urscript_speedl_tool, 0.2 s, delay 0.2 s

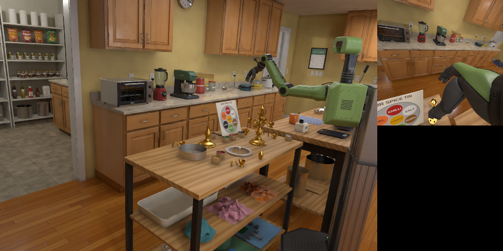R 501 198 2229, -33 94 -4, -13 0 99, 78, tips 15 0 125, 24 93 125, 7 93 125, -10 41 66. Base. Camera 640, 1 26 97, 100 -5 0

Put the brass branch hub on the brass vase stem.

speedl(in_tool([0.002, -0.001, 0.002, 0.00, 0.00, 0.00]), a=5)
rq_move(48)
set_thumb([0.000, 0.000, 0.000])
set_index([0.000, 0.000, 0.000])
set_middle([0.000, 0.000, 0.000])
set_ring([0.000, 0.000, 0.000])
set_base([-0.003, 0.000, -0.15])
